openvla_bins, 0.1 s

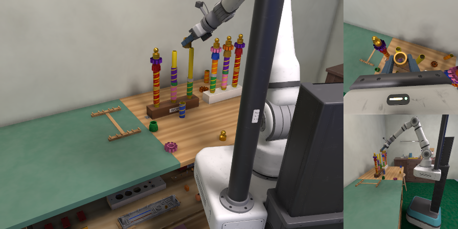R 68 -318 1359, -60 37 71, 57 -43 71, 38. Base. Camera 1547, 1 -86 -50

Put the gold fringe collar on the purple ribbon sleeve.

127 130 128 127 127 127 64 128 128 128
